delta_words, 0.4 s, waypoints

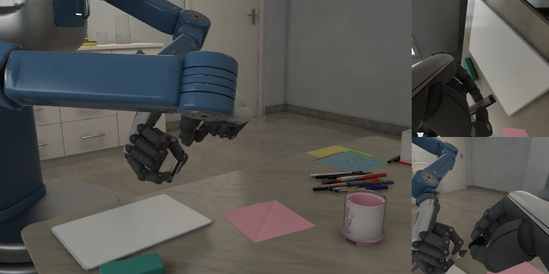R -34 208 790, -35 75 56, 54 -32 77, 7, tips 22 56 175, 34 84 177, 9 82 177, -14 61 80, -31 59 73. L -75 322 866, 69 60 -40, 61 -21 76, 1, tips 25 -50 154, 27 -81 156, 9 -64 89, -14 -61 80, -31 -59 72. Camera 898, -1 26 97, 100 2 0

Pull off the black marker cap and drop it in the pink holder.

R right 143 up 3 near 27 tipnear 16 cw 13 tipright 10 close 7t502528488i498485495m499485493r500500499l501499500 L left 50 down 18 near 9 tipaway 5 ccw 13 tipleft 22 close 1t503481491i503520489m500500500r500500499l501500500
